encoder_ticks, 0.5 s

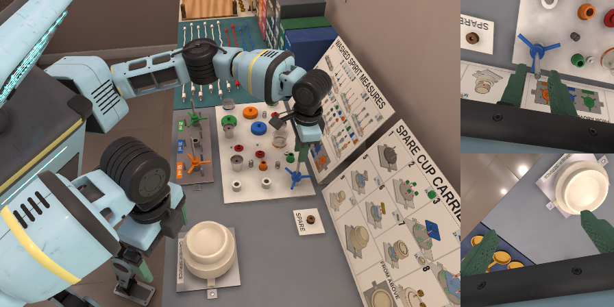R joints 141 14 -91 85 -69 96 -108, 497 -22 237, 0 0 -100, 0 100 0, 110. L joints -50 140 79 55 99 -92 43, 642 401 132, -1 0 -100, -49 87 0, 30. Torso joints 377. Base. Camera 737 -219 755, -31 63 -71, 91 41 -4
3651,2207,1017,3016,1258,3143,821,110,1480,3637,2951,2669,3173,998,2537,30,377,0,0,2048

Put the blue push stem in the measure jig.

3652,2207,1018,3016,1259,3144,821,110,1440,3629,2970,2682,3152,1024,2544,30,376,0,0,2048
